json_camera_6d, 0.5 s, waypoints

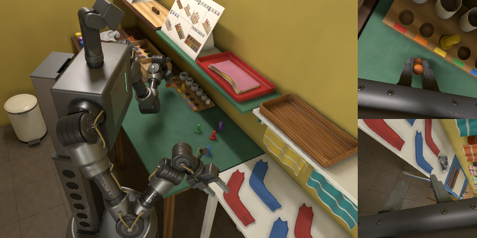R 146 263 1057, 64 66 39, 74 -40 -54, 50. L -68 -245 1919, 25 50 83, 71 49 -51, 17. Base. Camera 1155, 5 -75 -66
{"right": {"position": [0.146, 0.263, 1.057], "rotation": [0.206, -0.635, 0.745, 0.737, -0.400, -0.545], "gripper": 0.050}, "left": {"position": [-0.068, -0.245, 1.919], "rotation": [0.660, -0.714, 0.233, 0.708, 0.489, -0.509], "gripper": 0.017}, "base": [0.000, 0.000, 0.000]}

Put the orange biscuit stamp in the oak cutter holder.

{"right": {"position": [0.146, 0.263, 1.057], "rotation": [0.206, -0.635, 0.744, 0.737, -0.400, -0.545], "gripper": 0.050}, "left": {"position": [-0.010, -0.273, 1.954], "rotation": [0.692, -0.693, 0.204, 0.670, 0.511, -0.539], "gripper": 0.014}, "base": [0.000, 0.000, 0.000]}
